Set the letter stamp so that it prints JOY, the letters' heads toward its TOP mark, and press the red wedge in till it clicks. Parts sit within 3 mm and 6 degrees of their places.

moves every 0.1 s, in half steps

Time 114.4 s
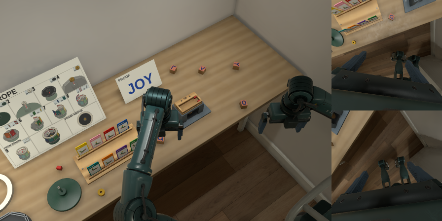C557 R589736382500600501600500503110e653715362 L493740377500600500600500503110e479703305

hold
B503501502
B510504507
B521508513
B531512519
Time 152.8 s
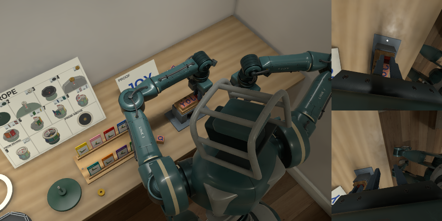C557 R571773436500600500558500418038e645725440 L531789453500600500556500417017e468739412

hold
hold
L500506500
L500512500
L500514500
L500516502
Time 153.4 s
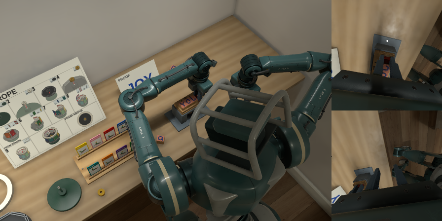C557 R571773435500600500558500418038e645725440 L531789453500600500556500417017e468740412

hold
hold
L500510500
L500504500500500500514
L500502500500500500509
hold
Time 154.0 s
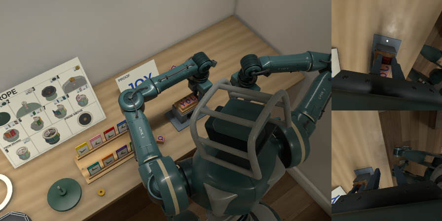C557 R571774436500600500558500418038e645725440 L531790453500600500556500417029e468740412

hold
L500496502500500500524
L500488502
L500474500e504480499
L498448498e501466494
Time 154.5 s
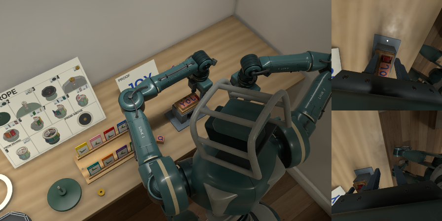C557 R571773436500600500558500418038e645725440 L531787453500600500556500417049e469738411

L493428494
L479426485
L466434476
L468454478
L479476485
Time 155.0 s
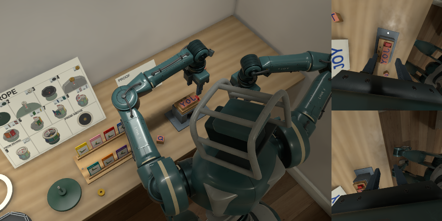C557 R571773436500600500558500418038e645725440 L525770449500600500556500417050e464730408

L489490493
hold
hold
L500500500
hold
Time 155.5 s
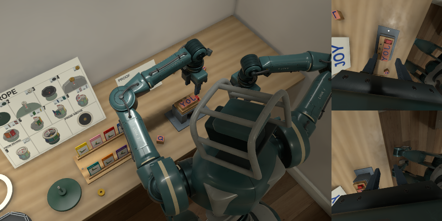C557 R571773436500600500558500418038e645725440 L524768448500600500556500417050e463729407

hold
hold
hold
hold
hold
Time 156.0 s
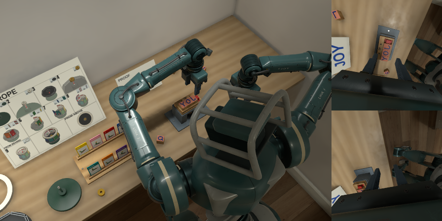C557 R571773436500600500558500418038e645725440 L524768448500600500556500417050e463729407

done
